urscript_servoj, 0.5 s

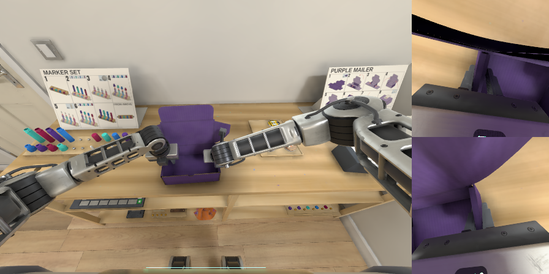R joints 77 18 -119 99 -145 62 -78, 458 -42 824, 51 5 -86, 9 -100 0, 9. L joints 40 38 -64 103 42 -84 62, 432 158 827, 21 0 -98, 8 -100 2, 26. Torso joints 470. Base. Head 0 49. Camera 117 0 1341, 66 0 -75, 0 -100 0
servoj([1.3524, 0.3144, -2.0827, 1.7239, -2.5255, 1.0751, -1.3676]) # right
rq_move(233) # right
servoj([0.7028, 0.6572, -1.1185, 1.8034, 0.7247, -1.4614, 1.0796]) # left
rq_move(195) # left
set_torso([0.470])
set_base([0.000, 0.000, 0.0000])
set_head([0.0006, 0.8476])

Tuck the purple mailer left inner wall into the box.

servoj([1.3295, 0.3114, -2.0968, 1.7201, -2.5776, 1.0742, -1.3382]) # right
rq_move(240) # right
servoj([0.7080, 0.6643, -1.1187, 1.8064, 0.7275, -1.4779, 1.0690]) # left
rq_move(230) # left
set_base([0.000, 0.000, 0.0003])
